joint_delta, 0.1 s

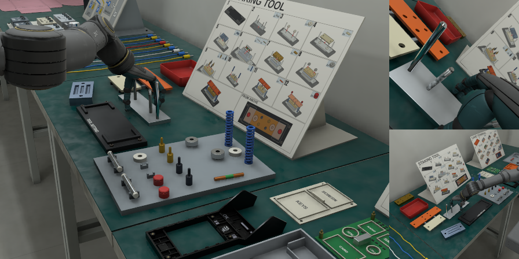R joints 45 92 83 108 -129 69 71, 540 121 14, 0 1 -100, 100 3 0, 64, tips 13 1 105, 18 78 106, 3 78 105. Torso joints 532. Base. Camera 176 -867 434, 41 81 -42, 89 -45 1

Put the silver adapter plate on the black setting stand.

R500500500500500500500493t500504500i500496500m500495500
